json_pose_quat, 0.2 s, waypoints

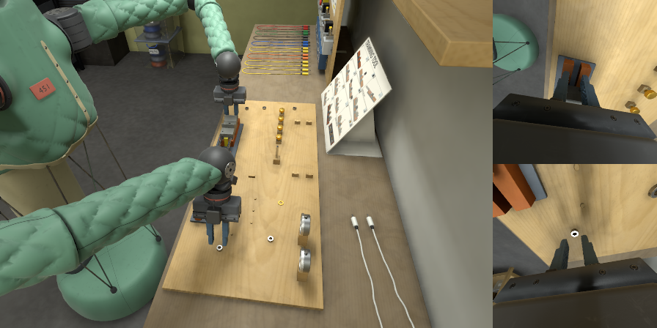R 709 -308 52, 0 -31 -95, 100 1 0, 25. L 643 228 65, 0 0 -100, 100 2 0, 23. Base. Camera 866 -743 720, -13 73 -67, 99 15 -3
{"right": {"position": [0.709, -0.308, 0.052], "rotation": [0.113, 0.694, 0.702, -0.112], "gripper": 0.025}, "left": {"position": [0.643, 0.228, 0.065], "rotation": [0.001, -0.701, -0.713, -0.002], "gripper": 0.023}, "base": [0.000, 0.000, 0.000]}

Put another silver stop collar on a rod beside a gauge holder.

{"right": {"position": [0.708, -0.307, 0.042]}, "left": {"rotation": [0.000, -0.701, -0.713, -0.003]}}
